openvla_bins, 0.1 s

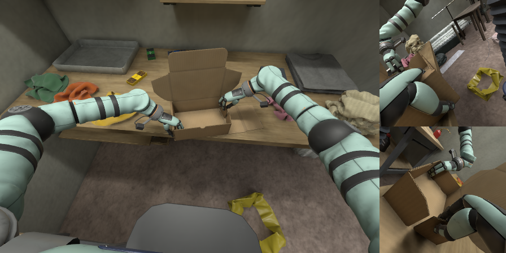R 157 -83 683, -18 48 86, -98 -6 -17, 0, tips 11 33 104, 18 41 105, 1 45 106. L -60 34 651, 14 70 70, -99 8 12, 9, tips 14 -27 105, 18 -49 105, 4 -48 105. Base. Head 6 49. Camera 1373, -1 -57 -82

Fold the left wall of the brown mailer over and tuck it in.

128 128 128 128 128 128 0 128 127 129 128 128 128 128 127 127 128 128 129 128 128 128 0 128 128 128 128 128 128 128 128 128 128 128 128 128 128
